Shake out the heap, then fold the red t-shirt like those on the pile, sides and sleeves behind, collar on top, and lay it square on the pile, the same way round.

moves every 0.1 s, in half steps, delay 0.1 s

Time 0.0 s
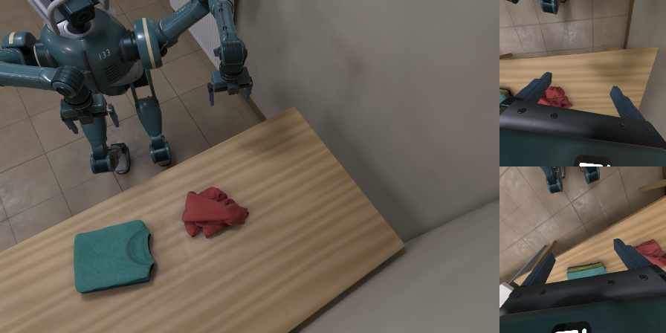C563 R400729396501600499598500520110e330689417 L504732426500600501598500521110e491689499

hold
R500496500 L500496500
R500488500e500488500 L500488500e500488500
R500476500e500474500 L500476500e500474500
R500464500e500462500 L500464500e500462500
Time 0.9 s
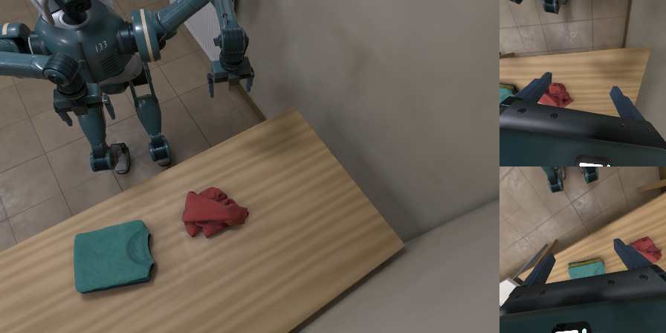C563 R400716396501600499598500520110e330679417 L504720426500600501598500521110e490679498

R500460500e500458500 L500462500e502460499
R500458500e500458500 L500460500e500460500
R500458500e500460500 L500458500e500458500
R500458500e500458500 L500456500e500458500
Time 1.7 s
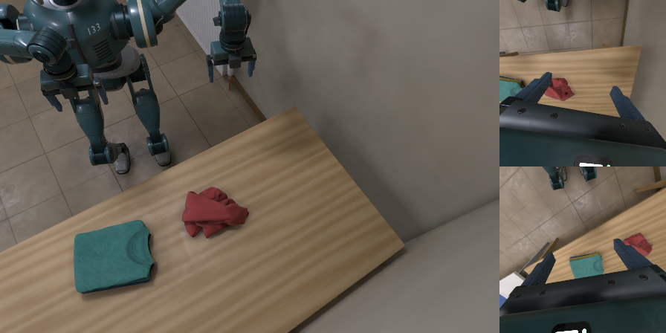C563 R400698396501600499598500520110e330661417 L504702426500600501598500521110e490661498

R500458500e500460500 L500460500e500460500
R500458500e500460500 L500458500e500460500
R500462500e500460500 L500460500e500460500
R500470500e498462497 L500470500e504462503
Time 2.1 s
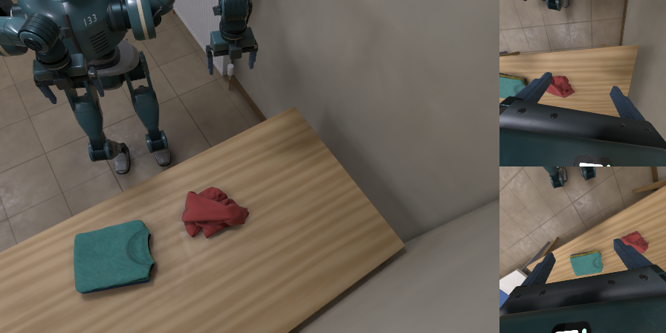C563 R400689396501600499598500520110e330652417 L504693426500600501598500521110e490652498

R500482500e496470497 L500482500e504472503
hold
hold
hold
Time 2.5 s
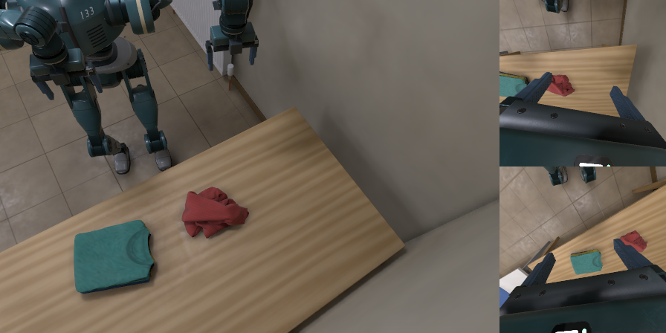C563 R400687396501600499598500520110e330646417 L504690426500600501598500521110e491646499

hold
hold
B501501500
B504504503
B508508507
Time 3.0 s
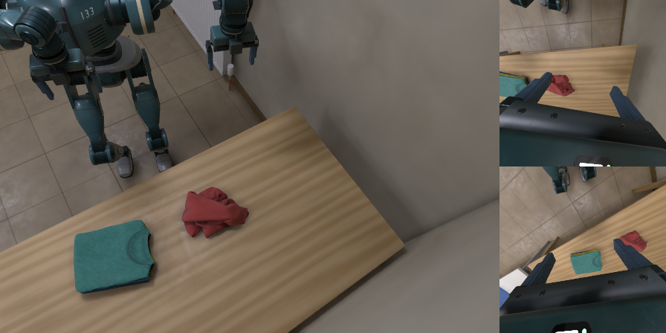C563 R401686396501600499598499521110e330646417 L504690426500600501598500521110e491646499

B514514512
B520520516
B524524520
B528528523
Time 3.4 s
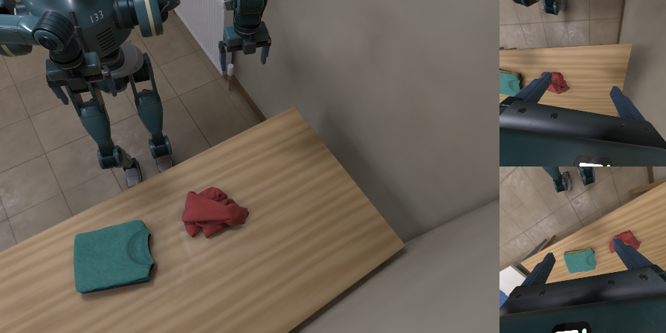C563 R410686393501600499597499524110e339646411 L513690426500600501597500524110e497646498

B531532526
B534534528
B535536529
B536538530
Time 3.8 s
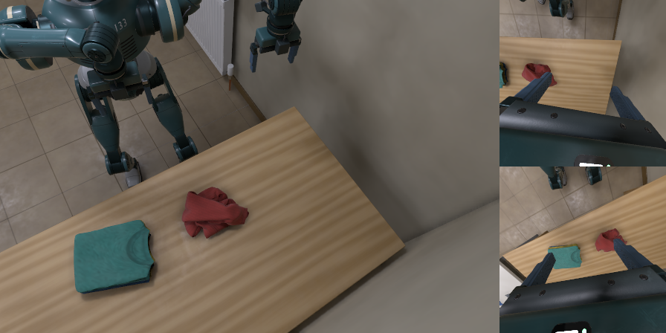C563 R438686385501600499595500532110e362646399 L537690427500600501595500532110e513646498

B537538530
B536537530
B534535529
B532533527
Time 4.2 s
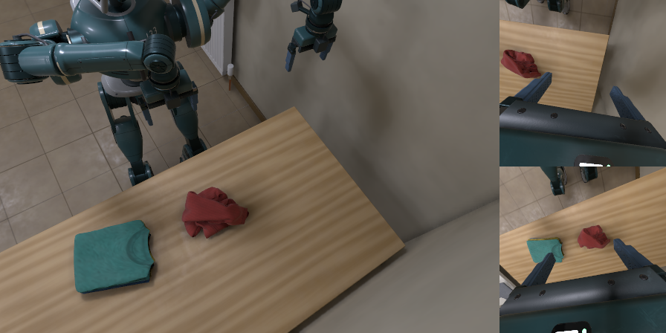C563 R467686380501600500591500540110e390646386 L562690430500600501591500541110e532646498

B529529524
B525525521
B521521517
B517517513
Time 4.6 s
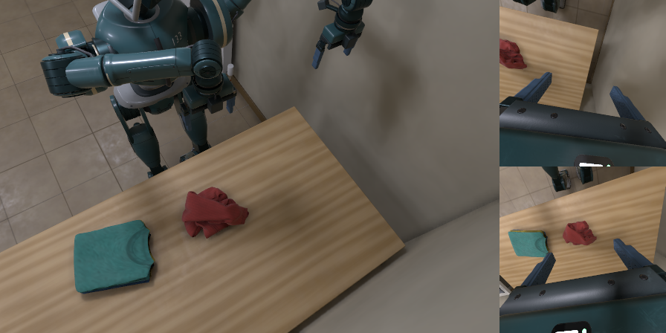C563 R490686377501600500588500547110e414646378 L581690434500600501588500547110e547646501

B511511509
B505505505
hold
hold
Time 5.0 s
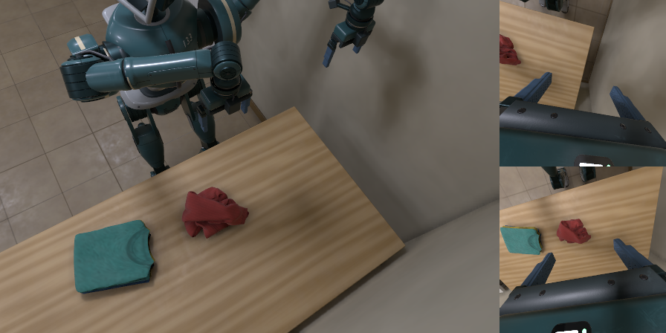C563 R498686377501600500587500549110e424646375 L587690436500600501587500549110e553646502

hold
hold
hold
hold
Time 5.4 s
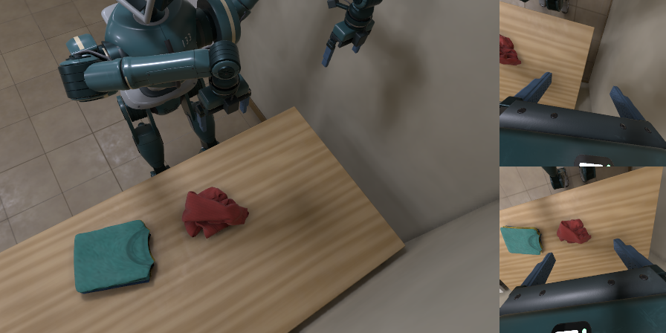C563 R497686377501600500587500549110e423646375 L587690436500600501587500549110e553646502

R497502499500500500462
R493512495500502500500
R487524489500506500500
R477540483500512500500
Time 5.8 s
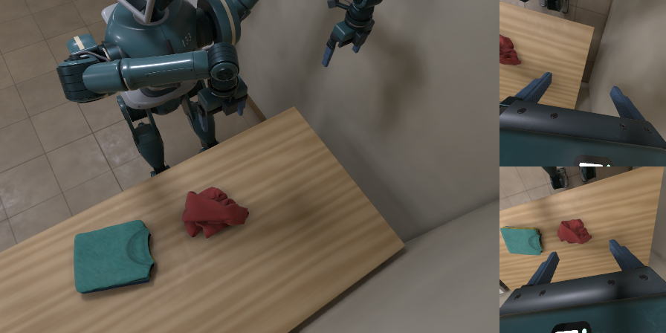C563 R496688376501600500588499548090e423647375 L587690436500600501587500549110e553646502

R468554479500516500500
R461566476500518500500
R459574472500518500500e457518473
R461578471501520502500e461518476
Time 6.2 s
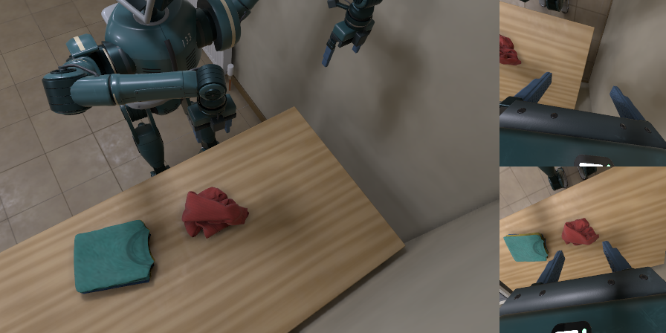C563 R489701372501600499593500537072e415650369 L587690436500600501587500549110e553646502

R462580473501520502500e466522476
R466580476500520500500e467524475
R467582477500520500500e471526477
R469580478500520500500e478526481
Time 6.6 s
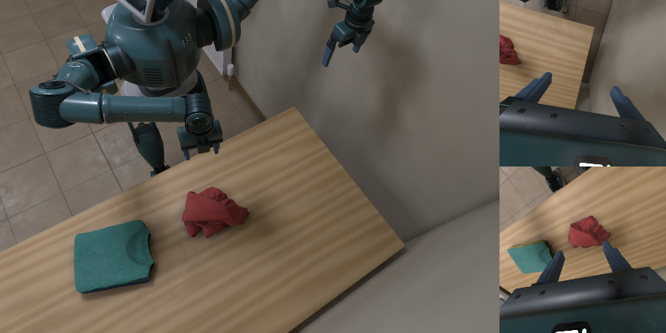C563 R481718366500600499597500523072e408654364 L587690436500600501587500549110e553646502

R470582480500520500500e483526482
R474584482500522500500e487526482
R477584483500522500500e495530482
R480584484500520500500e497530483
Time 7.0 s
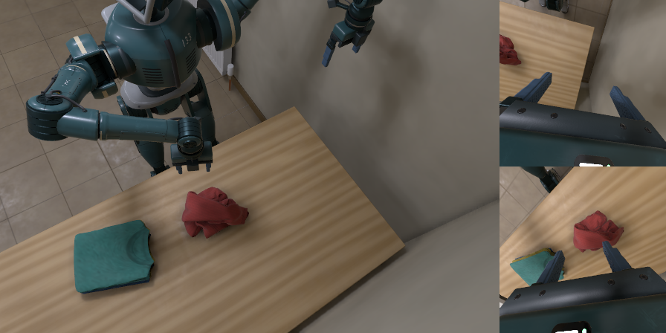C563 R475737362500600500600500507072e404660360 L587690436500600501587500549110e553646502

R480584486500520500500e503532485
R484586488500518500500e506534485
R485586490500516500500e510536485
R488586491500510500500e507550480
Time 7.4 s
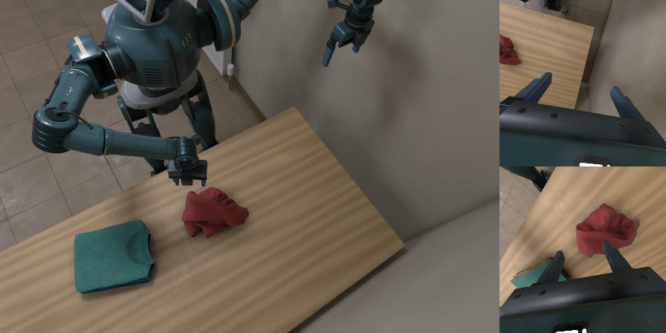C563 R471755359500600500600500493072e404667356 L587690436500600501587500549110e553646502

R491588492e503564477
R494590494e504574479
R498588497e506574483
R500578500
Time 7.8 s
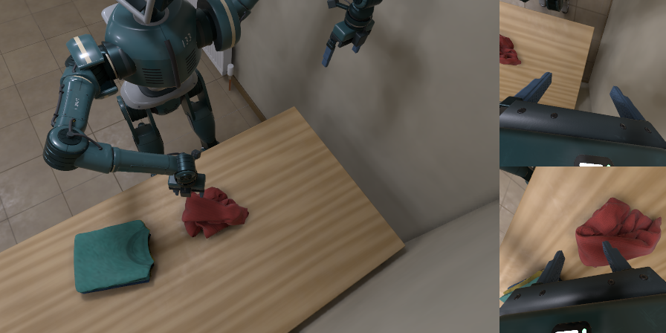C563 R470775357500600500599500489072e405680352 L587690436500600501587500549110e553646502

R498568501
R500552500
R500536500
R500518500e499518498
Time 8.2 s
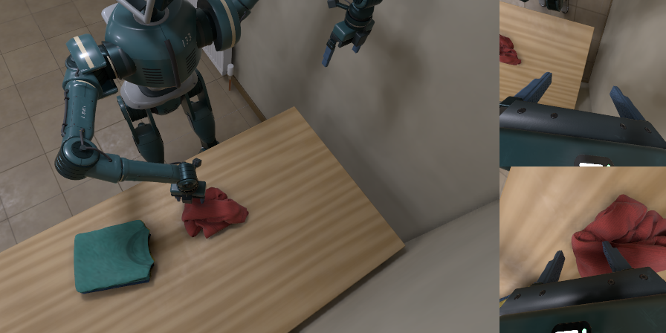C563 R470788357500600500599500489072e408691350 L587690436500600501587500549110e553646502

R500506500e492512498
Re497504499
hold
hold
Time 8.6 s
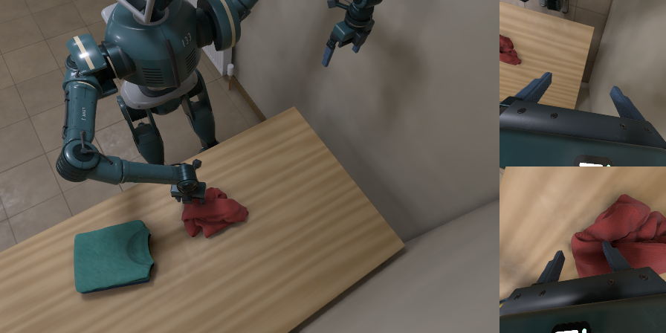C563 R470790357500600500599500490072e408693350 L587690436500600501587500549110e553646502

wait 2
R500504500500500500488
R500506500500500500473
R500508500
R500506500
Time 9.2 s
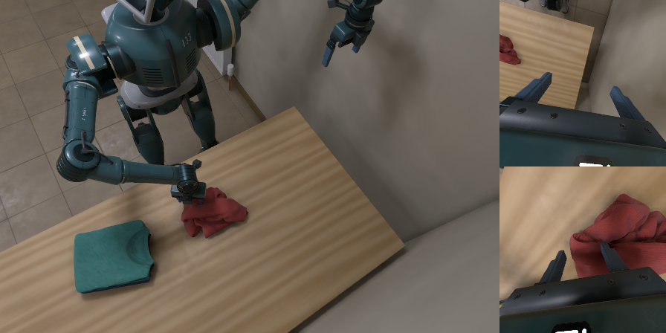C563 R470790357500600500599500490060e408694350 L587690436500600501587500549110e553646502

R500504500
hold
R500500500500500500490
R500500500500500500490
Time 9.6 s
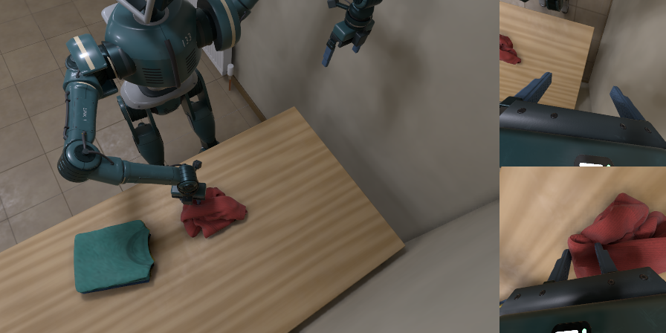C563 R470791357500600500599500489045e408694350 L587690436500600501587500549110e553646502

R500500500500500500493
hold
hold
hold
R500500500500500500490
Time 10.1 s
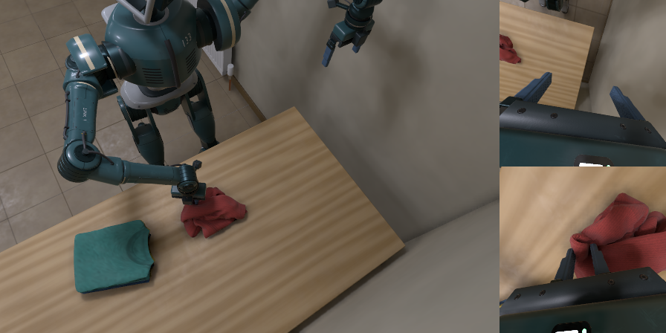C563 R470791357500600500599500490029e408694350 L587690436500600501587500549110e553646502

R500500500500500500490
R500500500500500500493
hold
hold
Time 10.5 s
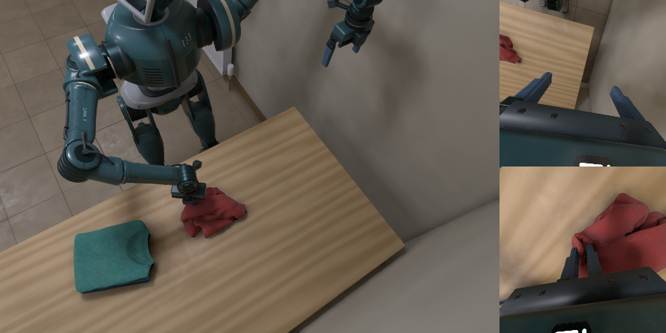C563 R470791357500600500599500490015e408694350 L587690436500600501587500549110e553646502

hold
R500500500500500500493
R500502500500500500493
hold
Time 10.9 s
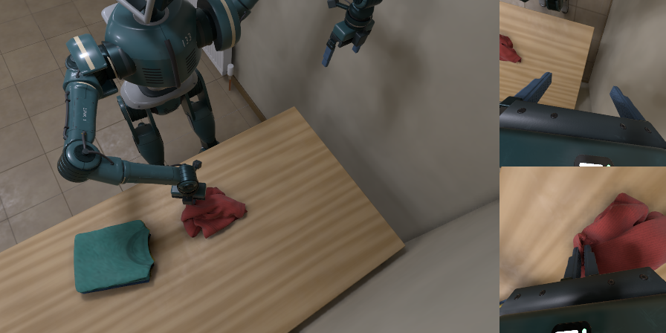C563 R470791357500600500599500490008e408694350 L587690436500600501587500549110e553646502

hold
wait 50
R501486502503502501500
R505470504503504501500
R510452506502506499500
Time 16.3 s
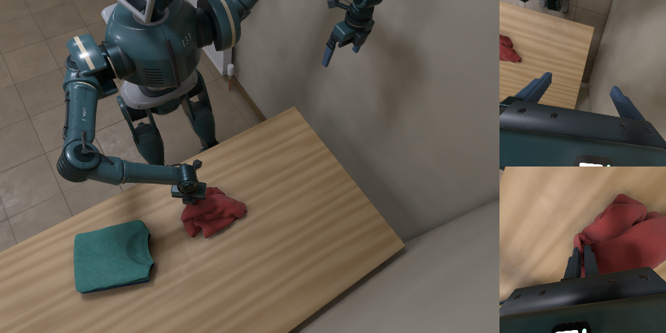C563 R470789357500600501599500489008e408694350 L587690436500600501587500549110e553646502

R513438507504508500500
R515424510506510499500
R519416513506512499500
R521410513508514498500
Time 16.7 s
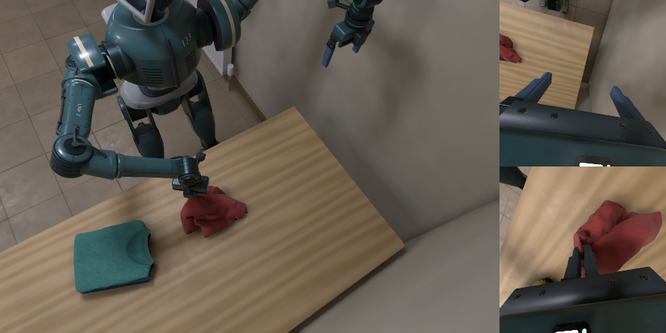C563 R473775359501600504598499482007e406688350 L587690436500600501587500549110e553646502

R522410515512516498500e491460508
R523410517513518495500e491464508
R524410519515520494500e488468507
R524412519515522494500e488472507
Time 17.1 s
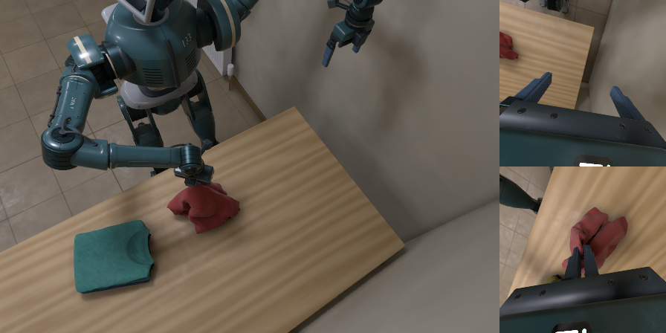C563 R478755363506599512595498470007e404679352 L587690436500600501587500549110e553646502

R524412519515522494500e491474508
R525410520515520494500e493474508
R525410520515520494500e494472510
R525412520515520494500e494472510
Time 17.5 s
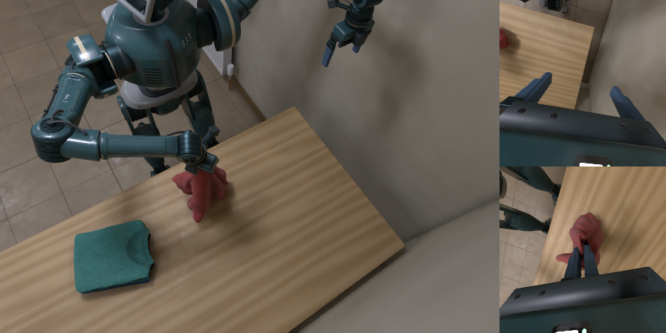C563 R483736367513597521589498455007e402673354 L587690436500600501587500549110e553646502

R525412520517520493500e497472511
R524412519514520492500
R524408519514520492500
R521408518514520492500
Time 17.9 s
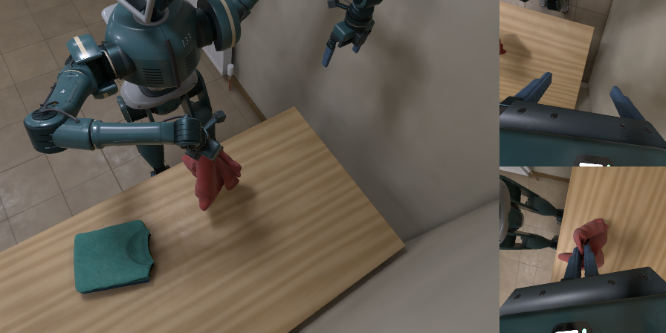C563 R488716371523593529581499442007e401667356 L587690436500600501587500549110e553646502

R521408513515518489500
R521410513514516488500
R521410513512514489500e499474514
R521408513511514487500e500470516
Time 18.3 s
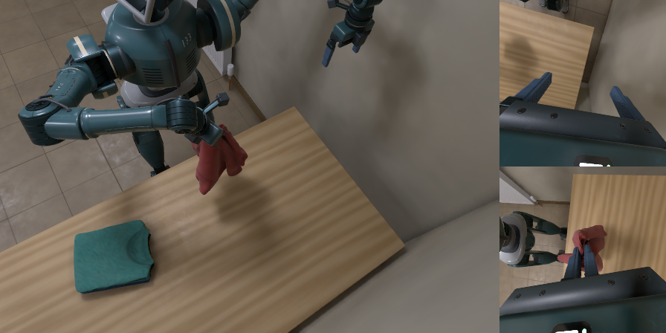C563 R493696374534587535573499432007e401663358 L587690436500600501587500549110e553646502

R520406512511514487500e500474516
R520406512513514486500e502476515
R519408510513514486500
R519406510511514487500
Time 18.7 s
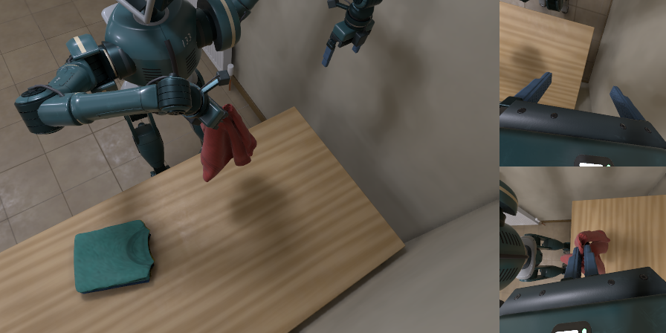C563 R497676377546580538565499424007e401657362 L587690436500600501587500549110e553646502

R519408510511514487500
R519406510511514487500
R518406508511514487500
R516416507511514487500e507474521
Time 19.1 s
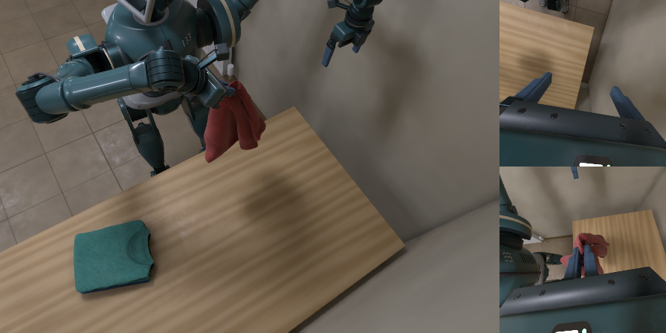C563 R501655379557572539557499418007e403652365 L587690436500600501587500549110e553646502

R513428507509512488500e505476520
R509444504507508492500
R506460503506506494500
R504480500503504496500
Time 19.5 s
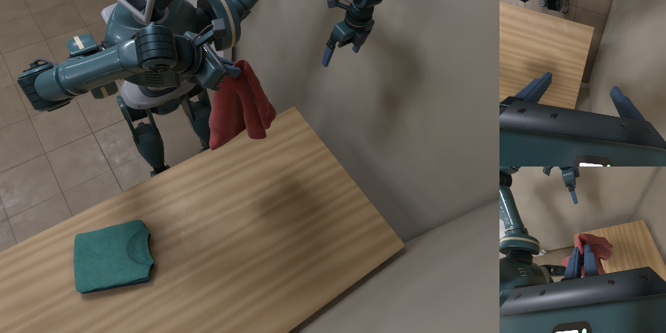C563 R503641380565565539551501414007e406647369 L587690436500600501587500549110e553646502

hold
hold
hold
hold
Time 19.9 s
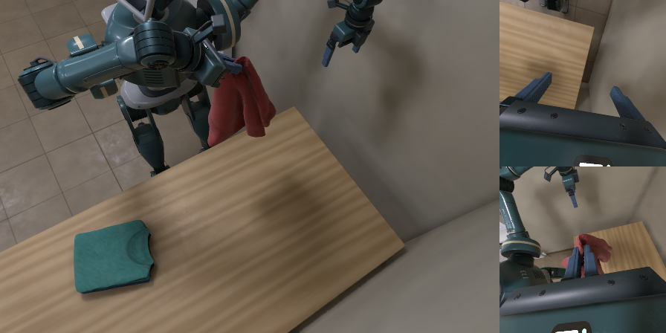C563 R504640380566564539550500413007e406646370 L587690436500600501587500549110e553646502

hold
hold
hold
hold
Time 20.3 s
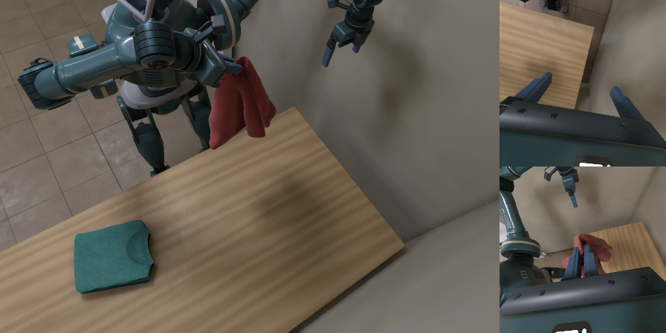C563 R504640380566564539550500413007e406646370 L587690436500600501587500549110e553646502

hold
hold
hold
hold
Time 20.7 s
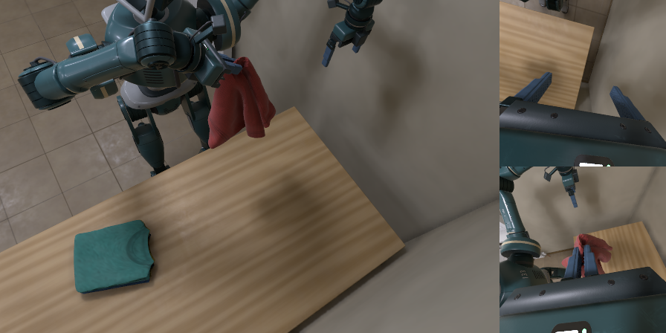C563 R504640380566564539550500413007e406646370 L587690436500600501587500549110e553646502

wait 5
R500510500
R498568501
R499634503
R498664501e449558455
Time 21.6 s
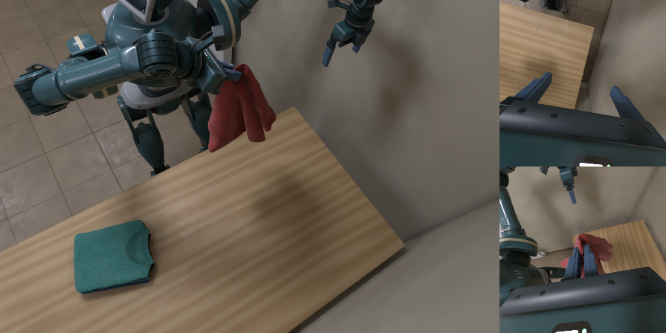C563 R504650381566564538550500413007e403649368 L587690436500600501587500549110e553646502

R497650504e460552465
R497588504e480530481
R499512503
R502414499
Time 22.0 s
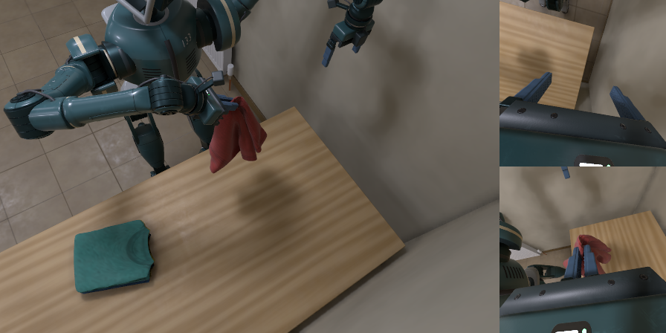C563 R504675381566564538550500413007e395659360 L587690436500600501587500549110e553646502

R502342499
R501322502e555432552
R500384504e540452542
R501464502
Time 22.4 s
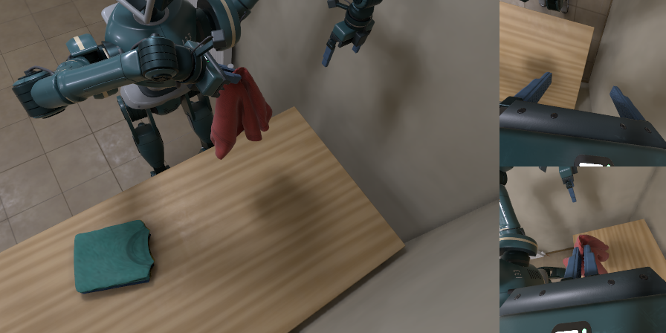C563 R504644381566564538550500413007e402650367 L587690436500600501587500549110e553646502

R500566496
R500644496
R499682498e449566451
R497648502e462552466
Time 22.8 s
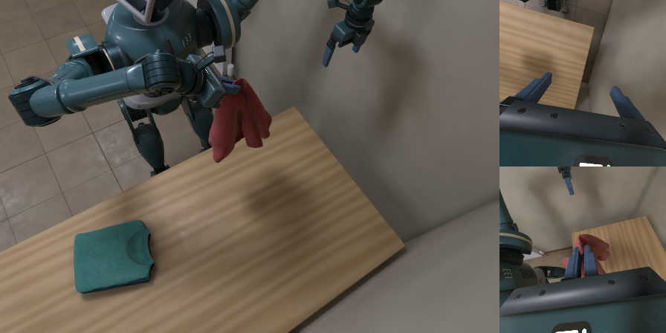C563 R504663381566564538550500413007e399653364 L587690436500600501587500549110e553646502

R497576504e482526485
R500482500e502494503
R501386497e524458526
R502324499e543434544
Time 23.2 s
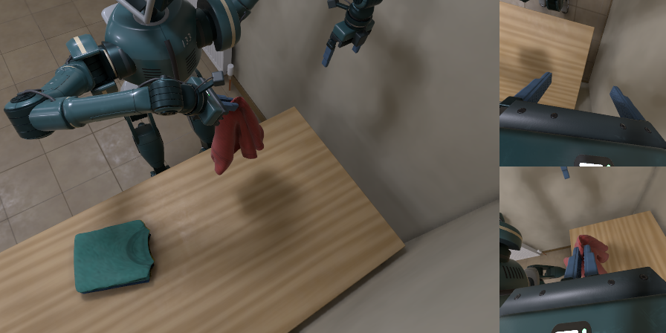C563 R504672381566564538550500413007e395659360 L587690436500600501587500549110e553646502

R500334504
R500410504
R500508500
R500608496
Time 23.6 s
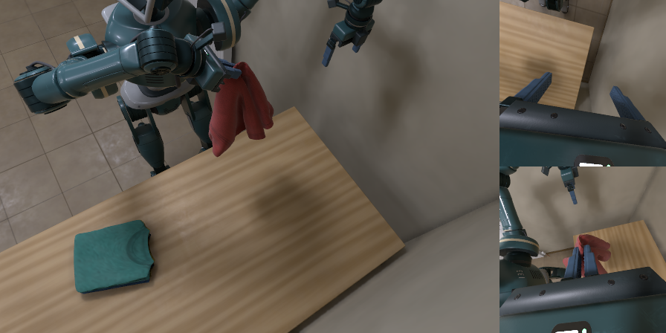C563 R504645381566564538550500413007e404648368 L587690436500600501587500549110e553646502

R500674496e448564453
R497690499e455568457
R497652502e471554468
R497608504e485538478
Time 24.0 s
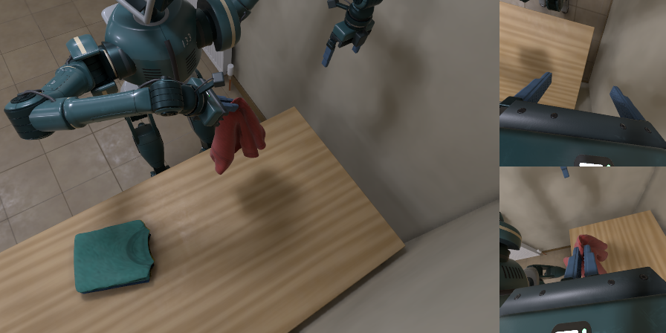C563 R504680381566564538550500413007e395659360 L587690436500600501587500549110e553646502

R498568501e493524488
R499542498e496516493
R500522500e501508497
Re500502500
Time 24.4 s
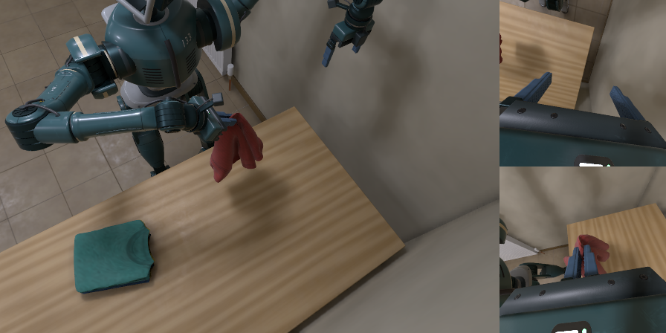C563 R504694381566564538550500413007e393666357 L587690436500600501587500549110e553646502

hold
hold
hold
hold
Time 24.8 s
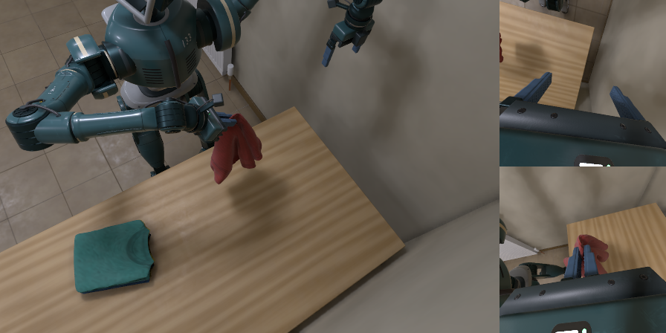C563 R504694381566564538550500413007e393666357 L587690436500600501587500549110e553646502

hold
hold
hold
hold
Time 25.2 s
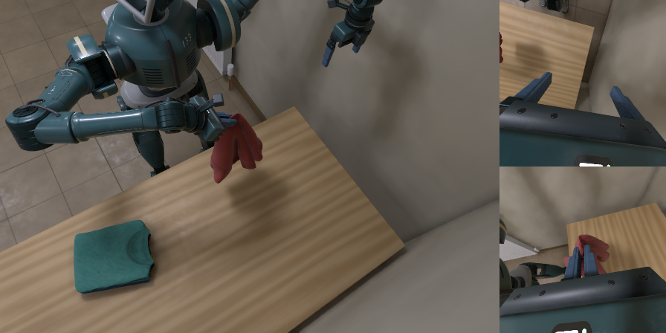C563 R504694381566564538550500413007e393666357 L587690436500600501587500549110e553646502

hold
hold
hold
hold
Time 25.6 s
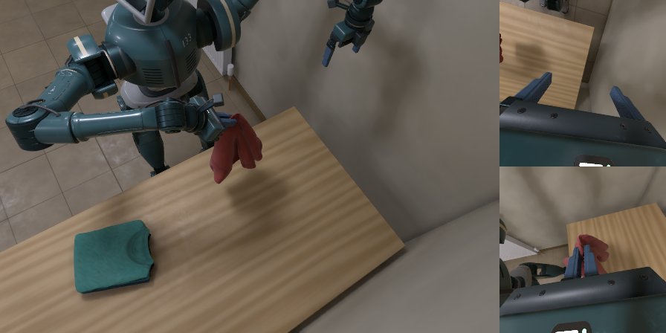C563 R504694381566564538550500413007e393666357 L587690436500600501587500549110e553646502

hold
hold
hold
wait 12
R499498498500496500500
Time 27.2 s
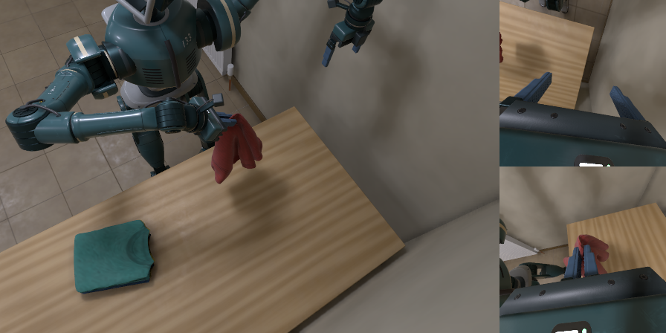C563 R504694381566564538550500413007e393666357 L587690436500600501587500549110e553646502

R497496499497492502500
R497496499495486503500
R496494500493482504500
R494492497491478505500
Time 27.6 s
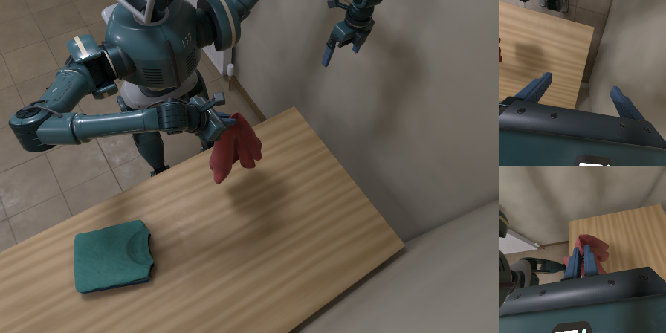C563 R503693381562566541556499417007e394666356 L587690436500600501587500549110e553646502

R494492497490476506500
R494492497490474506500
R494490497490474506500
R494492497490474506500
